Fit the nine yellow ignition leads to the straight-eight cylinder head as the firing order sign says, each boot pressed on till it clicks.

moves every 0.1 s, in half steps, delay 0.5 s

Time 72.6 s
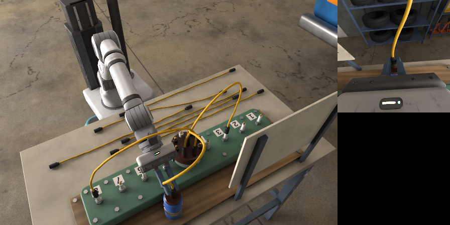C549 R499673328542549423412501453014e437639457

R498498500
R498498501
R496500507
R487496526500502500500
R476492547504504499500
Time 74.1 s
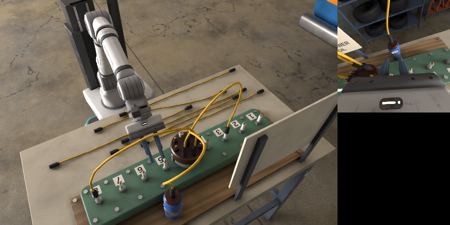C549 R487669357532565431406518473024e427627481

R556522587530522489500
R561522584531522491500
R562522582531522491500
R562522582531522491500
R559520583530522489500
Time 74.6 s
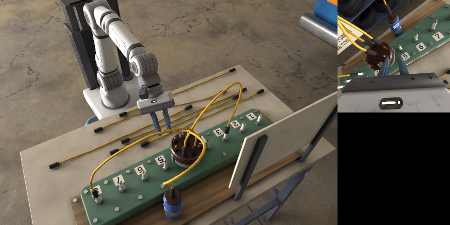C549 R495672382525579444405531500024e427625491

R560522581530522489500
R560522581530522489500
R562522582529522491500
R559520583529522491500
R559520583530522489500
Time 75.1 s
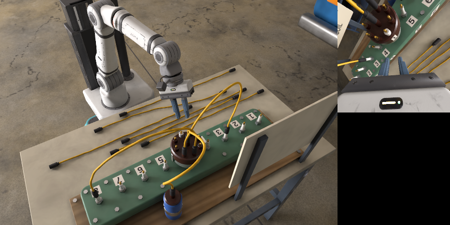C549 R511678405523590463411534529024e431625491

R560522581530522489500
R560522581530520489500
R560520581532520489500
R559520583532522489500
R560524581529522491500
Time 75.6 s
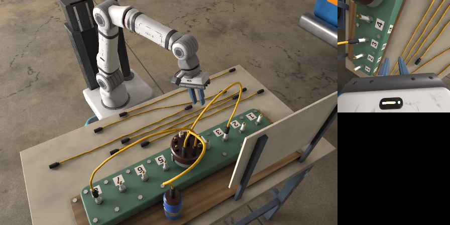C549 R527684427525595483422531555024e437626491

R558524581529522491500
R556530578530522489500
R553536575530522489500
R544542563525520490500
R533548548522516493500
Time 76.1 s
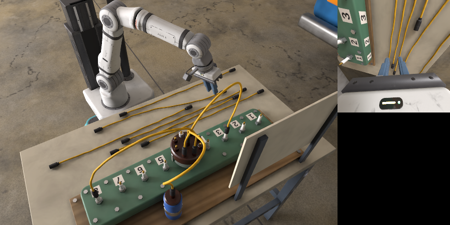C549 R543690448532595503438519576024e443628491

R522550528516512496500
R513546516511508497500
R502526507
R500508502
hold
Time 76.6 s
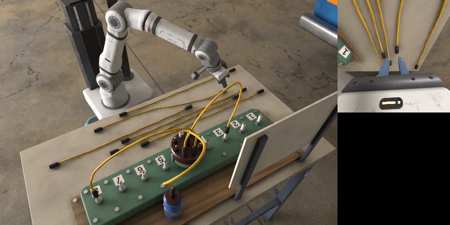C549 R556700466541589519455502589024e448630492

R500500500
R500502500
R500512500500500498500
R500524498501500496500
R500534498
R500536500
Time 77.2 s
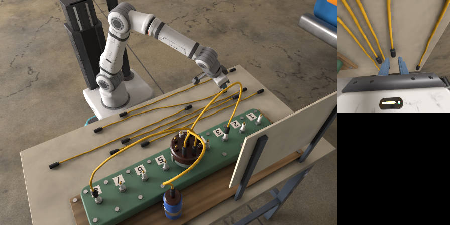C549 R557706468543588521458499591024e450630492

R500524500
hold
hold
R500502500500500500476
hold
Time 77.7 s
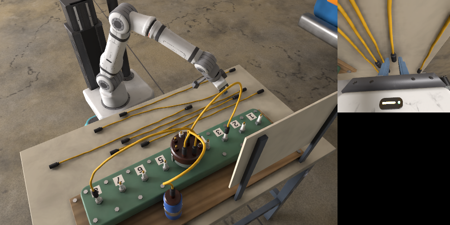C549 R558712468545587522458499591024e451631491

hold
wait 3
R500502498
hold
hold
hold
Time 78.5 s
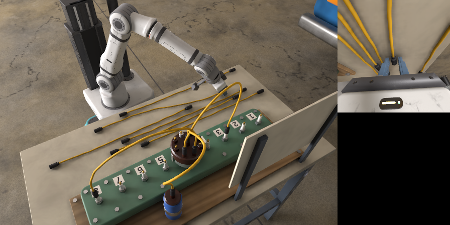C549 R558713468545587522458499591022e451631491

R499476496495498503500
R497450489490496508500
R490432473484490514500
R483436452479488519500
R477444436474486522500
R473450429471486524500
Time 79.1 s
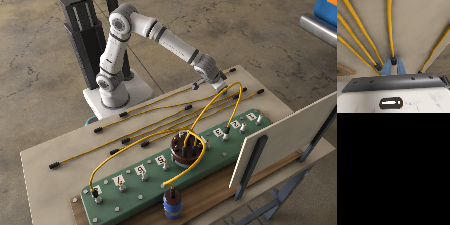C549 R558712468544587521458500591015e451631491

R472458425471486524500
R472462423474486522500
R471464420474486522500
R471466420473486524500
R471468420471486524500
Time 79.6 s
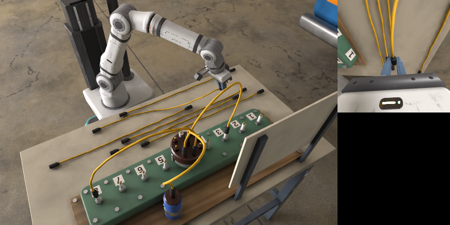C549 R553696455527596506447509584015e453632490

R471466420471484524500
R471466420473484524500
R471466420473486524500
R471466420472486522500
R470466422472486522500
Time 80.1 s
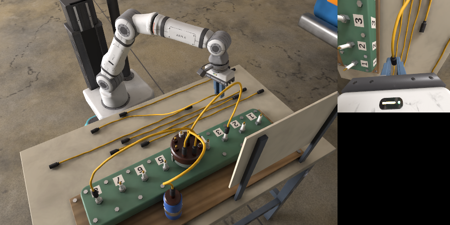C549 R545687434507599485434516573015e458635485

R470466422471486524500
R471466420473486524500
R471466420473486524500
R471466420471484524500
R471466420472484522500
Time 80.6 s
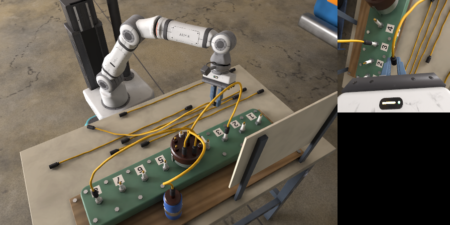C549 R537678413491592461421517559015e462639480

R470466422472486522500
R473470421474486522500
R472472423474486522500
R473476427474486520500
R477486436479488519500
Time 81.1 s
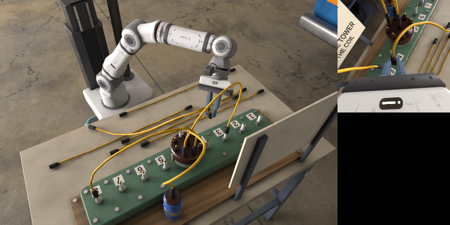C549 R529669392480576438411512543015e463640476

R483504452484492513500
R488520464490496508500
R494516482
hold
hold
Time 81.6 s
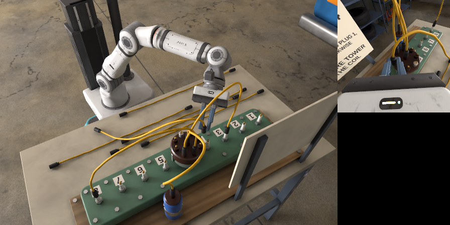C549 R522662372476555420405503531015e461641473

hold
R500500500
R500502500
R500506500
R500512500
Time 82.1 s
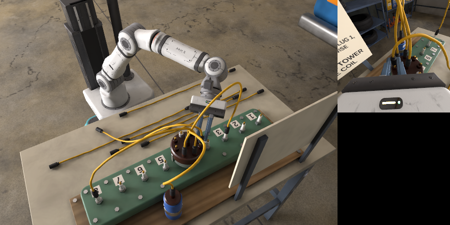C549 R520665367476551417404501529015e461641472

R500516502
R498518500502500499500
R498520500504500499500
R499524498504500499500
R499534498506500500500
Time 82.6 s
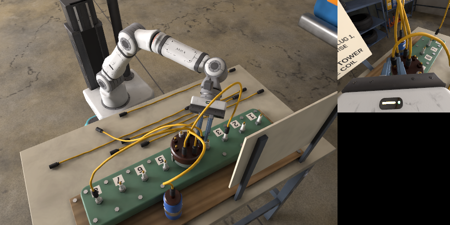C549 R520667367476551417404501529015e461641472

R499544496508500500500
R499544496
R500548494512502501500
hold
hold
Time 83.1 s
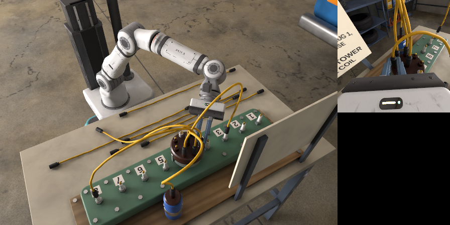C549 R520669367477551417404502528015e460641472

R499526496505500503500
R499514498503502503500
R500504498501502502500
R500496500
R500494500500500502500
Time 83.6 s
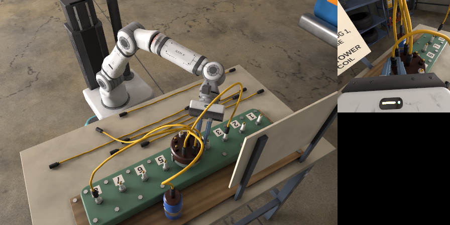C549 R520671367477552417404503528015e460641472

hold
hold
R500496500500500500510
R500498500500500500509
R501498502
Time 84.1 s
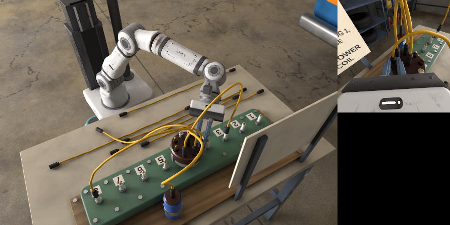C549 R520671367476551418404501529015e460641472

R502498509500498500500
R502488525502498500500
R495478542506496501500
R473482551515490506500
R443492547524484510500
R426498541530480512500
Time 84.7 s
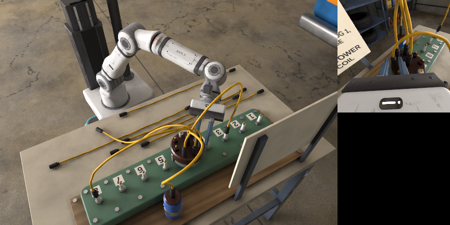C549 R520670368476551418404501528024e460641472

R422502538532480510500
R421504534532480512500
R420504531532480512500
R420508531532480512500
R418510531532480512500
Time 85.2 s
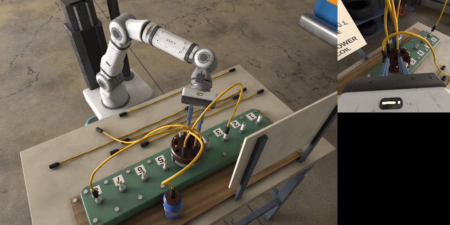C549 R511667379482562424402491517024e448632481

R420512531532480512500
R420514529532480512500
R420516529532480512500
R420516531530480512500
R422520532530480512500
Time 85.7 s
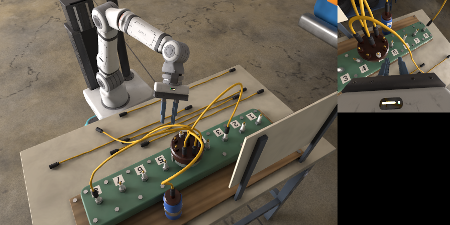C549 R490669388487580442402479493024e433626489

R422522530532480512500
R423526528532480512500
R422526530532478512500
R422528530531478514500
R425532528531480514500
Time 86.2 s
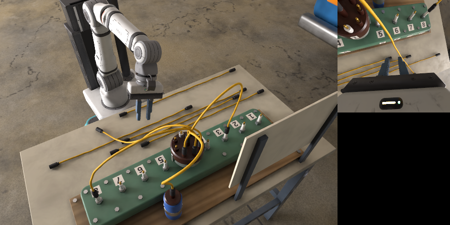C549 R468673396487592464409475468024e424624494

R425534528532480512500
R425534528532480512500
R427538527530480512500
R429540527530480512500
R433544526531480514500
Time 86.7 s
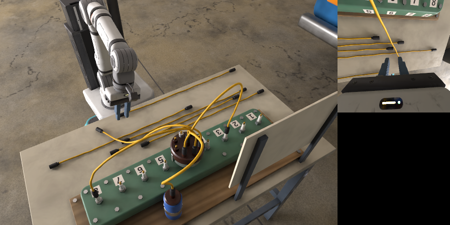C549 R448681404482598489420478444024e420624495

R439550522530480514500
R455556515528480511500
R468556512524484510500
R482554508519488507500
R486546505511492505500
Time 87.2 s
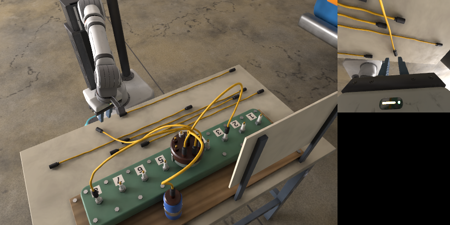C549 R429691412471595512434490425024e419624493

R493526502
hold
hold
hold
R502514499
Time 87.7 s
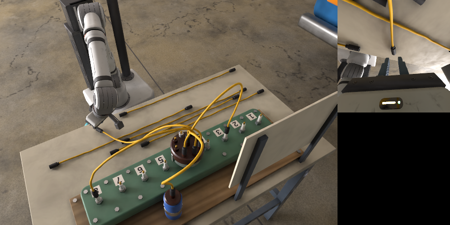C549 R421705414462589526445501416024e421625485

R502528499500498498500
R502536499
R500534500
R500522500
hold
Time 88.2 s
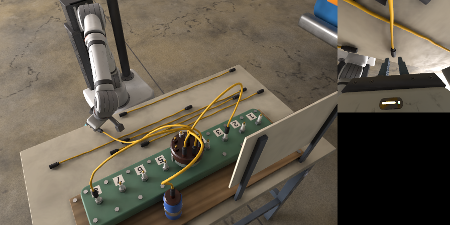C549 R421707415462589525446501416024e421626485

R500502500498500500500
hold
hold
R500502500500500500476
hold
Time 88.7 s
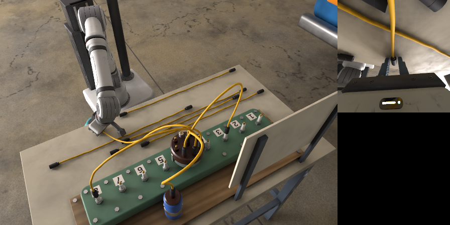C549 R421714414462589525446501416024e421626482

hold
hold
hold
hold
hold
hold
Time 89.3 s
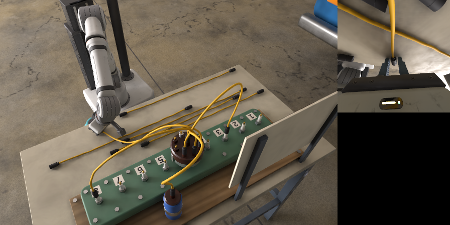C549 R421714414462589525446500416016e421626483

R502478499499500496500
R507452496496500491500
R518434488488500481500
R528434478484500473500
R541438469481500470500
R551446461479500468500
R556454458479500468500
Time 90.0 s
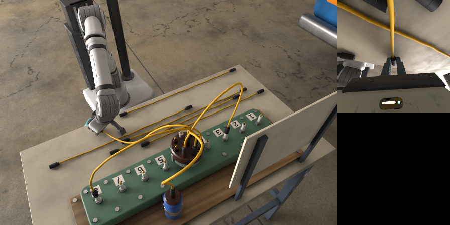C549 R422709414465591524446501416014e421625485

R556458457481500468500
R559460455481500468500
R559462453479500468500
R561466454479500468500
R563468454479500468500
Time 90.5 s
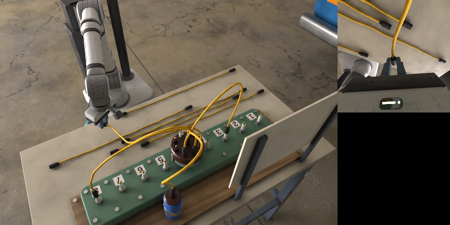C549 R433694405490599507447501415014e419624491

R564472452481500468500
R564472452479498468500
R564478452479500468500
R566478453479500468500
R566482451480500466500
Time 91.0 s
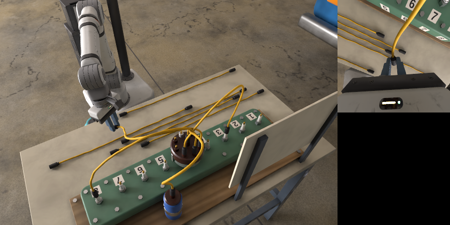C549 R449684393519598489447501415014e419624490

R566484451480500466500
R564488450479500468500
R566490451481500468500
R566492451481500468500
R564496452481500468500
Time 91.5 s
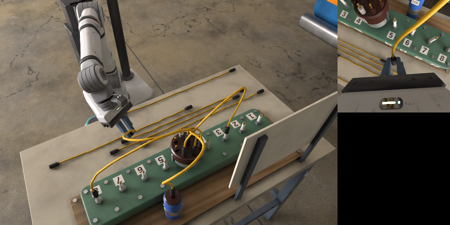C549 R466678380546584473447501415014e419625487

R558500457482498473500
R551506463484500475500
R540516473488500482500
R527524482494500490500
R515520491497500495500
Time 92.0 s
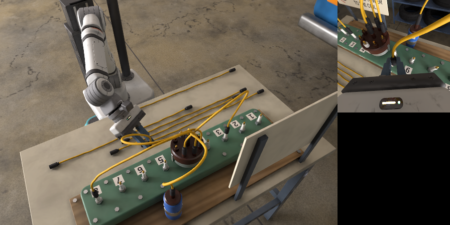C549 R484675367567562460448502415014e422627480

R507508498
hold
hold
R498504501
R498510501
